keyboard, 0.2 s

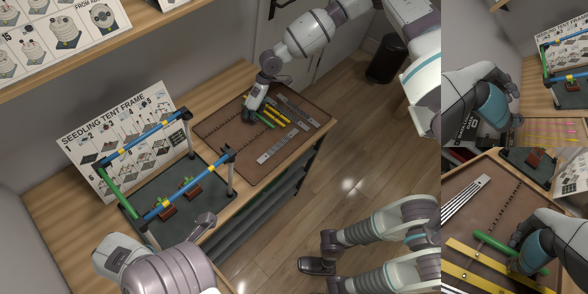R 155 976 850, 17 97 15, -73 22 -65, 20, tips 22 38 153, 34 77 154, 9 79 154. L -160 566 113, 0 100 0, 92 0 -39, 36, tips 21 -30 154, 34 -86 155, 9 -86 154. Base. Camera 1003, -1 82 57, 100 1 0

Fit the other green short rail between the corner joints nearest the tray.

R> x1 thumb 0 2 1 middle 0 -1 0 L> x1
